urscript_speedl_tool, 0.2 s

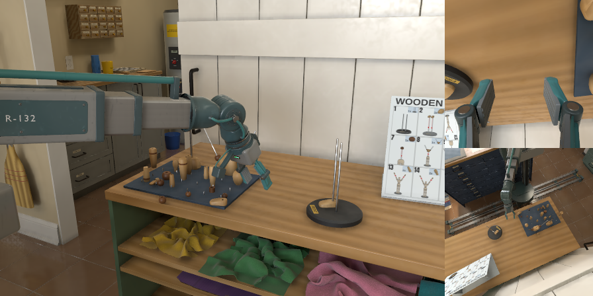R 84 392 956, 35 88 33, -72 2 69, 55. Base. Camera 474, 0 30 95, 100 2 0

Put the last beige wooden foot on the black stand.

speedl(in_tool([0.060, 0.127, -0.056, -0.38, -0.08, -0.59]), a=5)
rq_move(98)
set_base([0.000, 0.000, 0.00])
